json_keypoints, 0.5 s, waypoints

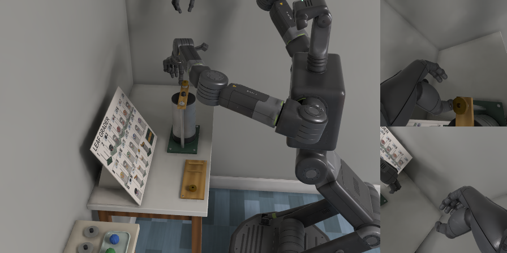R 576 -417 484, -1 0 -100, 90 43 0, 27, tips 15 26 124, 21 68 126, 4 68 125, -12 68 121, -28 70 109. L 560 -200 257, 1 0 -100, -60 80 -1, 49, tips 15 -15 124, 24 -79 125, 6 -79 125, -10 -40 66, -22 -39 60. Base. Camera 155 1309 1132, 18 -79 -59, -97 -22 0
{"right": {"points": [576.9, -417.5, 604.1, 554.9, -427.5, 484.2, 597.6, -407.0, 484.0], "thumb": [14.5, 25.7, 124.4], "index": [20.8, 68.2, 125.8], "middle": [3.7, 67.9, 125.1], "ring": [-12.5, 68.2, 121.4], "little": [-27.5, 70.4, 109.4]}, "left": {"points": [558.7, -199.8, 377.1, 539.1, -172.8, 256.8, 580.3, -227.9, 257.4], "thumb": [15.2, -15.4, 124.3], "index": [24.0, -79.0, 125.0], "middle": [6.4, -79.4, 125.0], "ring": [-9.9, -39.9, 65.9], "little": [-21.6, -39.2, 59.5]}, "base": [0.0, 0.0, 0.000]}

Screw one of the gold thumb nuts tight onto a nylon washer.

{"right": {"points": [584.4, -405.1, 603.7, 563.2, -415.4, 483.6, 605.9, -393.7, 483.8], "index": [20.9, 69.0, 125.8], "middle": [3.7, 68.0, 125.0], "ring": [-12.4, 68.2, 121.4], "little": [-27.5, 70.6, 109.4]}, "left": {"points": [560.1, -188.5, 376.7, 536.2, -157.5, 256.7, 584.8, -218.8, 256.7], "thumb": [22.2, -6.9, 124.5], "index": [24.0, -79.5, 125.1], "middle": [6.4, -78.8, 124.9], "ring": [-10.0, -40.0, 65.5], "little": [-21.4, -39.2, 59.6]}, "base": [0.0, 0.0, -0.021]}
